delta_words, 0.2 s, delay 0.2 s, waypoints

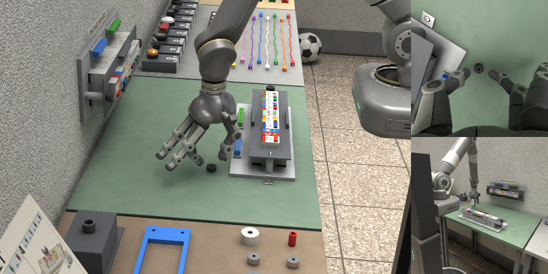R 42 790 1448, 1 100 0, -91 1 -42, 40, tips 0 -33 176, 30 123 159, 0 31 178, -30 123 159. Camera 837, 2 45 89, 100 -4 0

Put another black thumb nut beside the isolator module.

R right 0 tipaway 0 open 1t500500500i500502498m500500500r500502498
